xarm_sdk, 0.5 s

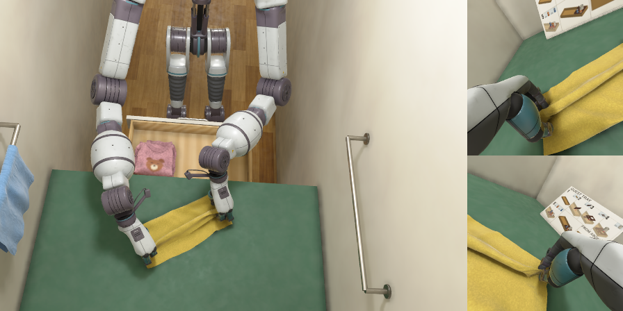R 842 -194 832, 13 6 -99, 88 46 14, 0, tips 22 49 154, 32 66 155, 6 63 153. L 677 57 824, -8 -5 -100, -88 -46 10, 34, tips 21 -32 153, 30 -86 154, 6 -87 154. Base. Camera 1246 -87 2385, -45 13 -88, 6 99 11
right.set_servo_cartesian([841.6, -194.4, 832.2, 171.8, 0.2, 117.4])
right.set_gripper_position(0)
right.move_thumb(22.2, 48.7, 153.8)
right.move_index(31.9, 65.7, 155.4)
right.move_middle(6.0, 62.6, 153.4)
left.set_servo_cartesian([677.0, 57.3, 823.5, 174.4, -0.3, -62.5])
left.set_gripper_position(246)
left.move_thumb(21.5, -32.2, 152.9)
left.move_index(29.7, -86.5, 154.4)
left.move_middle(5.9, -87.5, 153.7)
base.move(0.0, 0.0, 0.0)

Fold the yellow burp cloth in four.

right.set_servo_cartesian([856.8, -187.3, 831.2, 173.8, 0.2, 117.4])
right.move_thumb(24.3, 76.5, 142.6)
right.move_index(28.9, 46.7, 147.2)
right.move_middle(6.6, 56.2, 150.1)
left.set_servo_cartesian([685.4, 61.3, 822.1, 174.4, -0.3, -62.5])
left.set_gripper_position(239)
left.move_thumb(21.4, -32.7, 153.0)
left.move_index(29.6, -84.7, 155.0)
left.move_middle(6.0, -87.7, 155.1)
